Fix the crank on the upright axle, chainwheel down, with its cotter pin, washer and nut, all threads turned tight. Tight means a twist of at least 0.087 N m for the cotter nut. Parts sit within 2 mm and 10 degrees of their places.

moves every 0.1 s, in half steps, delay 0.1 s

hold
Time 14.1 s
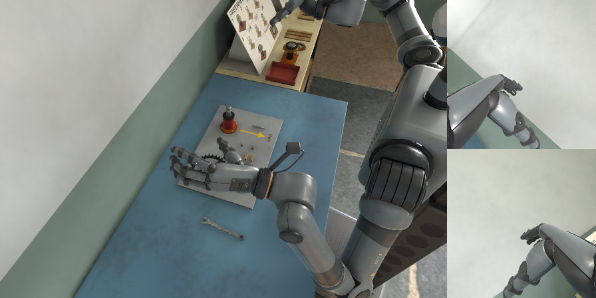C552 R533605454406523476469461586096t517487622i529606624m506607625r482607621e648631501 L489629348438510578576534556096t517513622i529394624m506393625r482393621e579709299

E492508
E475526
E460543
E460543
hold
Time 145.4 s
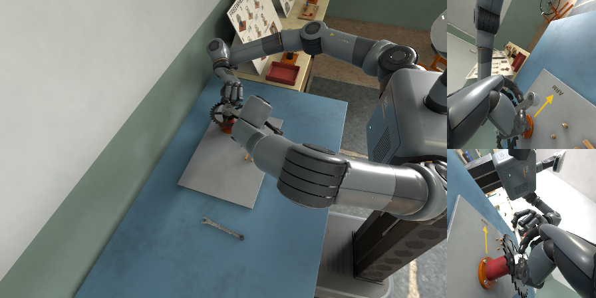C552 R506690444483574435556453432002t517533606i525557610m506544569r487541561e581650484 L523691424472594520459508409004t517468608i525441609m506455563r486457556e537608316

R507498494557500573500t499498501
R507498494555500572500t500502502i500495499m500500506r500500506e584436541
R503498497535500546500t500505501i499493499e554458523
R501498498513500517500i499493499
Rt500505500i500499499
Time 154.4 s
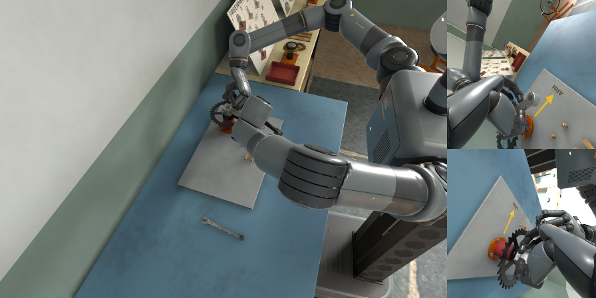C552 R506690443439572468563520425001t518532608i525555609m506543574r487540566e599635496 L523691424472594520460508409004t517468607i525441609m506455563r486457556e537609316

Rt500505498i500497497m500500499r500500499
R496500499498500499500t500506498i500495497m500500497r500500497
R498500501494500493500t500506498
R494500502474500466500i499493496m500500497r500500497
R490500503452500438500t500507497i499492495m500500497r500500497
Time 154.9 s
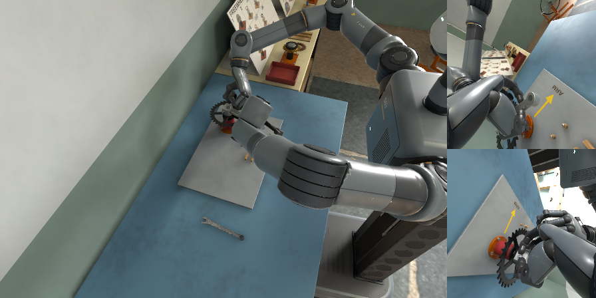C552 R506690443439572468563519425000t518534607i525556610m506543572r487541564e599635496 L523691424472594520460508409004t517469607i525441609m506455563r486457556e537609316

R490502503442498425500t501508497i499491495m500500497r500500497
R490502503445498428500i499490494m500500497r500500497
R494502500465500454500t501509497m500500497
R497502497485500481500t501507497i499492495m500500498
R498502494494500493500t501502499i500497498m500500501r500500501
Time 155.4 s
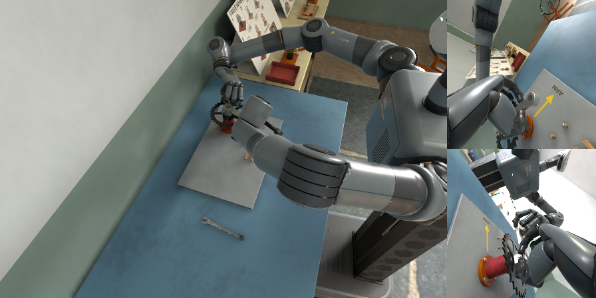C552 R506690444483574435556453432000t517534607i525555610m506543568r487541560e581649484 L523691424472594520459508409004t517469607i525441609m506455563r486457556e537608316

Rt500499500i500501500m500500502
R499502496502500499500t500499500i500502500
R501502496508500508500t500498500i500503500
R503502495528500534500
R505500495548500561500
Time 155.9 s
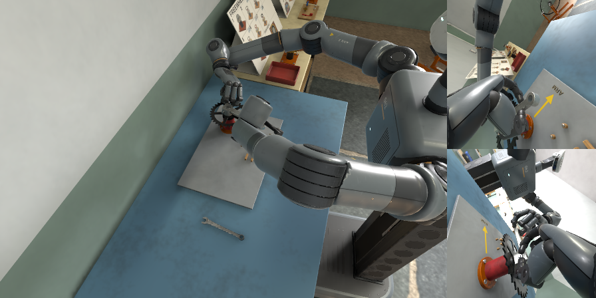C552 R506690444483574435556453432001t518533607i525557610m506543569r487541561e581650484 L523691424472594520459508409004t517469607i525441609m506455563r486457556e537609316

R507498494558500575500t499498501e590426554
R507498494555500572500t499503501i500496499m500500506r500500506e584434541
R505498495535500546500t499505501i499494499e556464524
R501500498513500517500
R498502499t499504500i500500499r500500501
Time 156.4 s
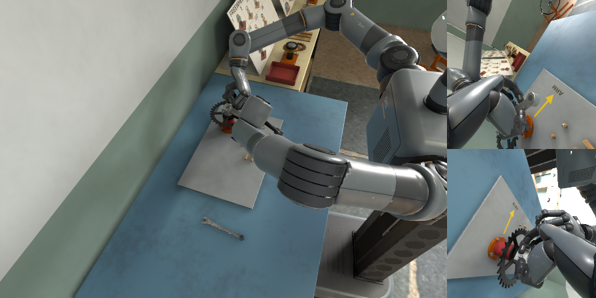C552 R506690443439572468563520425000t518534607i525555609m506543574r487540566e599635496 L523691424472594520460508409004t517468607i525441609m506455563r486457556e537608316

Rt500502499i500496498
Rt501506497i500492495m500500497r500500497 Lt503491497
R497502497493500491500t501510494i499487492
R494502500474500466500t502512494m500500497r500500497
R490502503452500439500i499487492m500500497r500500497
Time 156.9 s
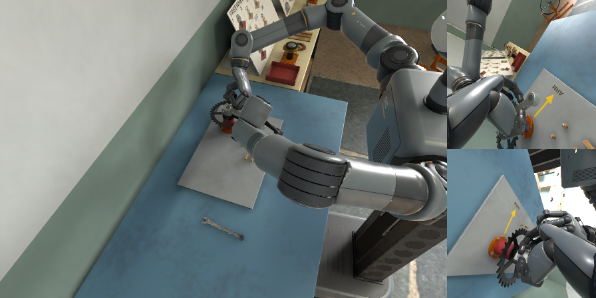C552 R506690443439572468563520425000t517534608i525555609m506543573r487541564e599635496 L523691424472594520460508409004t517469607i525441609m506455563r486457556e537608316

R488502503441498423500m500500497r500500497
R488504501443498427500m500500497r500500497
R491504498462500452500m500500497r500500497
R496504495484502479500t502509496i499490494
R498504494496500493500t501503499i500496498m500500501r500500501
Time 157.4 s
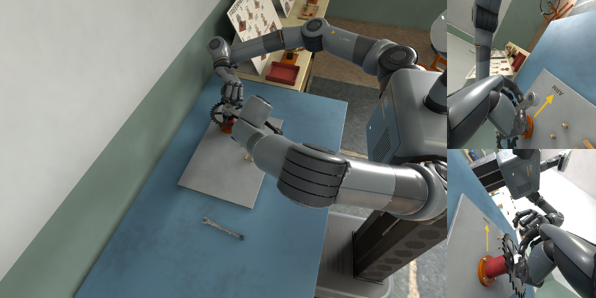C552 R506690444482574435556453432000t517535607i525555610m506544568r487541560e581649484 L523691424472594520459508409004t517469607i525441609m506455563r486457556e537608316

R498504494499500496500t500499500i500501500
R498504494500500500500t500499500i500502500
R498502494506500507500t500498500i500503500
R500500494525500532500t500497500
R504500493547500560500t500497501
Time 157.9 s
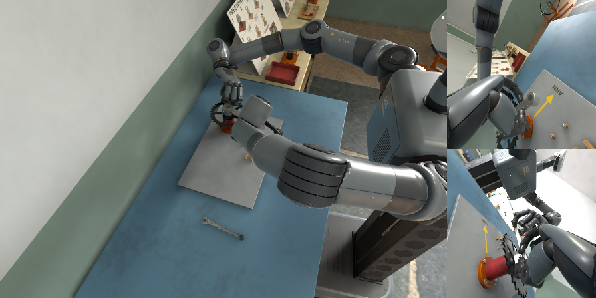C552 R506690444482574435556453431000t517534606i525556610m506544569r487541561e581649484 L523691424472594520459508409004t517469607i525441609m506455563r486457556e537608316

R509500493557500573500i500501500e590426554
R509498493555500572500t499498501
R505498495533500545500t498498501
R499498496512500515500t499500501i500501500m500500501r500500501
hold
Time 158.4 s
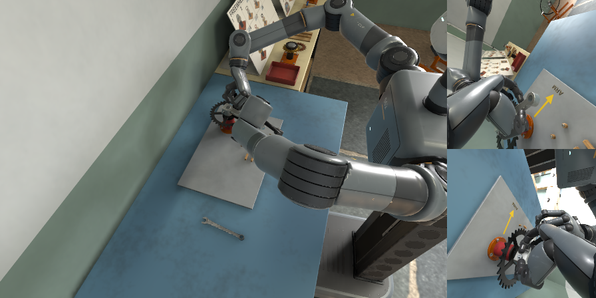C552 R506690443439572468563519425004t517531607i525558610m506544569r487541561e599635496 L523691424472594520460508409004t517469607i525441609m506455563r486457556e537609316

hold
R499502496500498500500t500503500i500496499m500500505r500500505
Rt500505500i499494499
Rt500505500
Rt500504500i500500499
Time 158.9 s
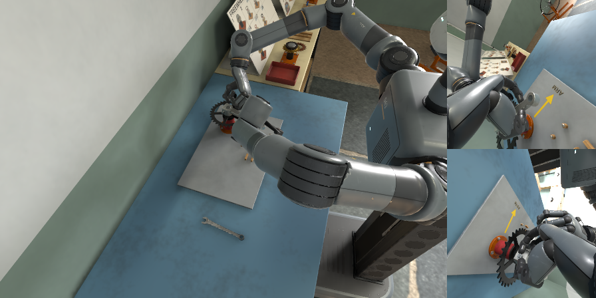C552 R506690443438572469563522425001t517532608i525557609m506543573r487540564e600635496 L523691424472594520459508409004t517469607i525441609m506455563r486457556e537608316

Rt500501499i500497498
R495502497494500493500t500506497i499493496m500500498r500500498
R494502500474500466500t501510495i499488494m500500497r500500497
R490500503452500439500t501512494i499488493m500500497
R488502503442500425500t502513494i499487492m500500497r500500497
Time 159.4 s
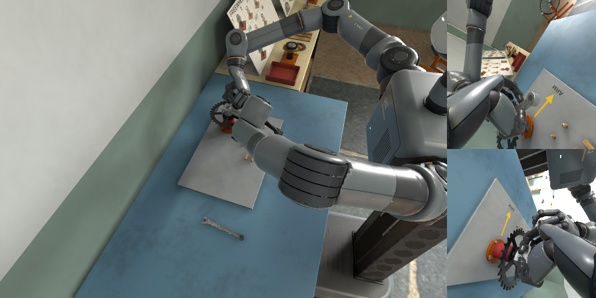C552 R506690443450577459565502424000t517534608i525555610m506544572r487541564e596636494 L523691424472594520460508409004t517469607i525441609m506455563r486457556e537609316

R488504501444500426500m500500497r500500497
R491504498464500452500m500500497
R495504495484500479500t501510495i499490494
R498504494494500493500t500503498i500497498m500500501r500500501
Rt500499500i500501500m500500502
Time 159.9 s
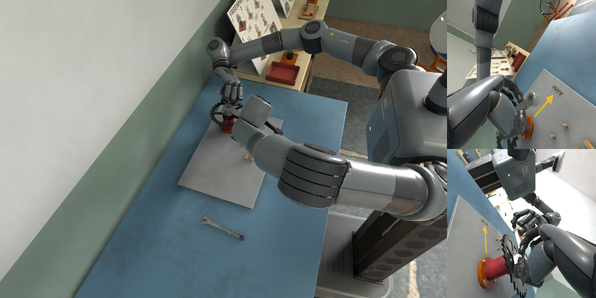C552 R506690444484573434555451432000t517534608i525555609m506544569r487541561e580650484 L523691424472594520459508409004t517469607i525441609m506455563r486457556e537608316

R498504494500500500500t500499500i500502500
R498502494506500507500t500498500i500503500
R502502493527500532500
R504500493548500561500t499498501
R509498493558500575500t499497501e590424554
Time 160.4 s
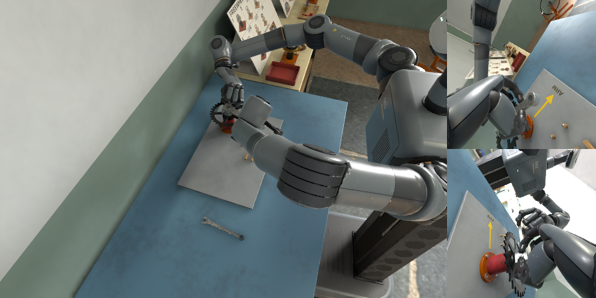C552 R505690443471578444561470427002t518533607i525558609m506544571r487541562e583647487 L523691424472594520459508409004t517469607i525441609m506455563r486457556e537608316

R507498494555500572500t499500501i500497500m500500504r500500505
R505500495535500544500i499495500
R501500496513500517500i499495500
Rr500500501
Rt500504499i500497498r500500499
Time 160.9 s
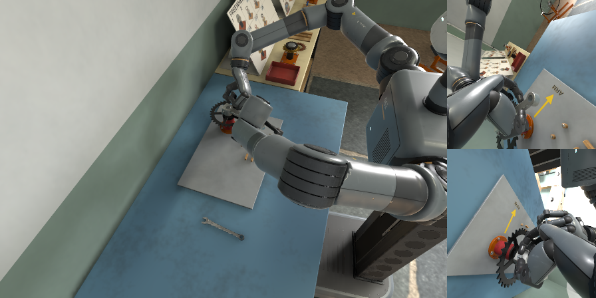C552 R506690443438572469563522425001t518532608i525555610m506544574r487541567e600634496 L523691424472594520459508409004t517469607i525441609m506455563r486457556e537609316

R496500499497500497500t500508497i499493495m500500497r500500497
R496500501493500491500t500512495i499490492
R494500502474500466500t501512495i499488492m500500497r500500497
R490500503452500438500t501510496i499490493m500500497r500500497
R490500503442500425500t501508496m500500497r500500497
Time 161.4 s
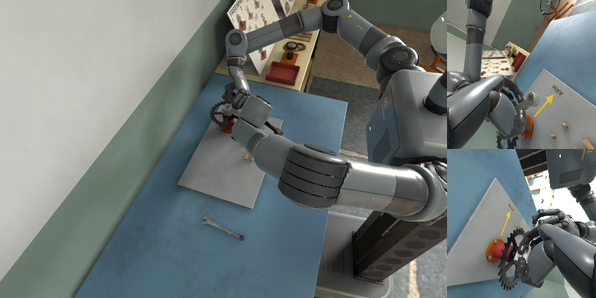C552 R506690443450577459565501424000t518534607i525555610m506544571r487541563e596636494 L523691424472594520460508409004t517469607i525441609m506455563r486457556e537609316

R490502501445500428500t501509496i499489492m500500497r500500497
R493502498463498454500t502510496i499488491m500500497r500500497
R497502497485500481500t501508497i499490493
R499500496496500493500t501503499i500497498m500500501r500500501
Rt500499500i500501500r500500502
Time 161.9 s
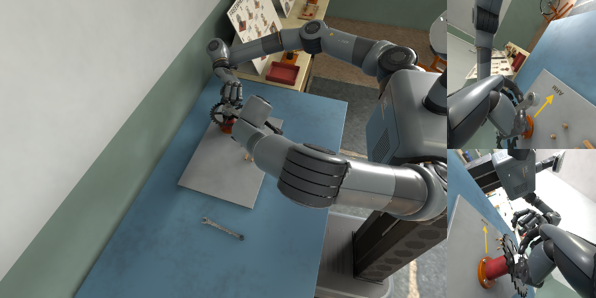C552 R505690444484573434555451432000t517534606i525555610m506544567r487541559e580650484 L523691424472594520459508409004t517469607i525441609m506455563r486457556e537608316

R499500496500500500500t500498500i500502500
R501500496507500509500t500497500i500503500
R503502495528500534500
R505500495548500561500
R507498494557500573500e587424553
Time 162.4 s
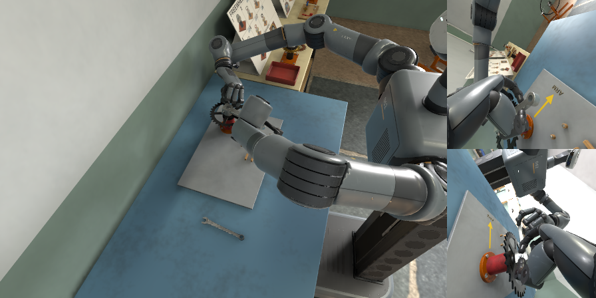C552 R505690443471578444561470427002t518532606i525558610m506544569r487541561e583646487 L523691424472594520459508409004t517469607i525441609m506455563r486457556e537608316

R507498494555500572500t500502502i500496500m500500506r500500506
R505500495535500546500t500505501i500494499
R501500496513500517500i500494499r500500504
Rt499500500i500498499
Rt500504498i500495496m500500499r500500499
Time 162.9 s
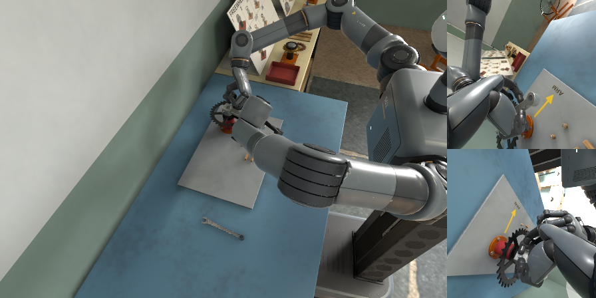C552 R506690443438572469562522425000t518534608i525555610m506544574r487541567e600634496 L523691424472594520459508409004t517469607i525441609m506455563r486457556e537608316

Ri500494496m500500497r500500497
R496500499493500491500t500506498i499493496
R494500502474500466500t500506498m500500497r500500497
R490500503452500439500t500507498i499492496m500500497r500500497
R488502503442500425500t501507497i500492495m500500497r500500497
